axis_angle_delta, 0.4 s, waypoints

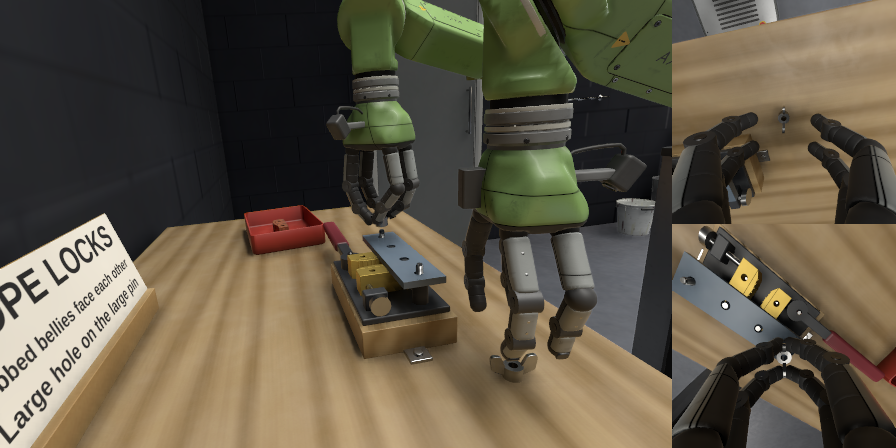R 531 -50 971, 0 0 -100, 61 -79 0, 0, tips 18 -6 146, 18 7 147, -18 6 146, -18 -6 145. L 488 182 922, 0 0 -100, 23 97 0, 58, tips 19 37 147, 18 -37 147, -18 -37 146, -18 38 147. Base. Camera 690 439 1100, -18 -95 -27, -98 21 -7

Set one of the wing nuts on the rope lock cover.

right position: 0.0 -0.1 -0.1; gripper: 0.0; thumb: 0.0 3.2 -2.3; index: 0.0 -4.7 -4.0; middle: 0.0 -4.3 -3.6; ring: 0.0 4.3 -3.5
left position: 0.0 0.0 0.0; gripper: 5.8; index: 0.0 0.0 0.0; middle: 0.0 0.0 0.0; ring: 0.0 0.1 0.0
